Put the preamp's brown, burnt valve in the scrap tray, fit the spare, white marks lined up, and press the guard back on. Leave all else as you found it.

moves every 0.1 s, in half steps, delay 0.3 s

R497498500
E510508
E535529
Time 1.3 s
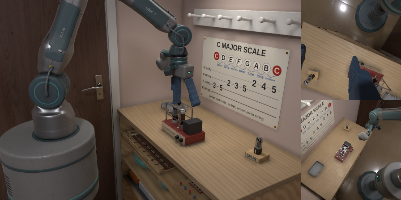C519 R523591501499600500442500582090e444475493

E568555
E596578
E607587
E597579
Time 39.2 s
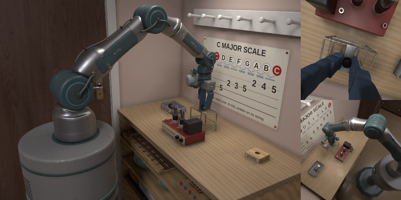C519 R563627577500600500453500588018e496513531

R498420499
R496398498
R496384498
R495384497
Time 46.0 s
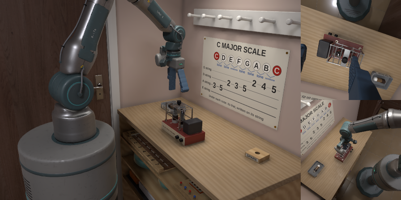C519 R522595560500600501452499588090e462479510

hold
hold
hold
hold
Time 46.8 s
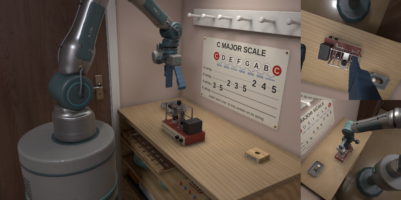C519 R519593558499600501452499588090e458476507

hold
hold
hold
hold
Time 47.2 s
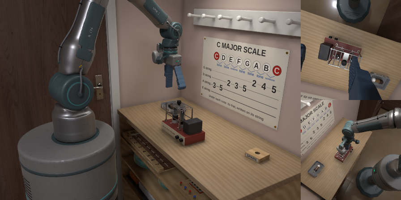C519 R519593558499600501452499588090e458476507

done
